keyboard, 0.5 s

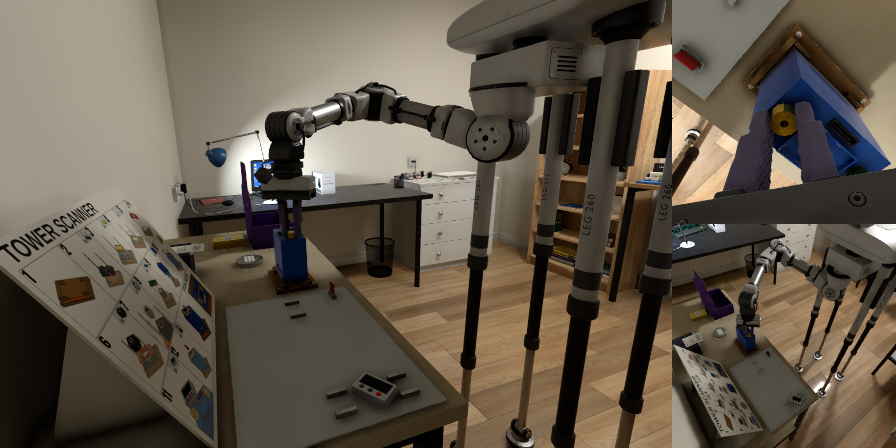R -107 199 748, 0 100 0, -97 0 24, 18. Base. Camera 1160, -1 24 97, 100 3 0

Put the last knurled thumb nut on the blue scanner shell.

> z15
